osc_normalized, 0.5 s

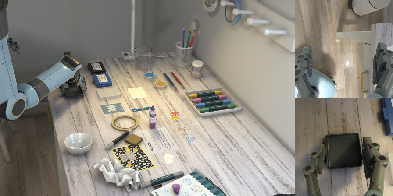R 530 -111 774, 54 37 -76, 66 -74 10, 67. L 529 242 840, 45 0 -89, 60 -74 30, 104. Camera -691 -1054 1613, 78 39 -50, 46 -89 3

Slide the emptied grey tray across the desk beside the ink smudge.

[0.001, -0.003, -0.056, 0.000, 0.000, 0.000, -0.08, 0.000, 0.000, 0.000, 0.000, 0.000, 0.000, -1.00]
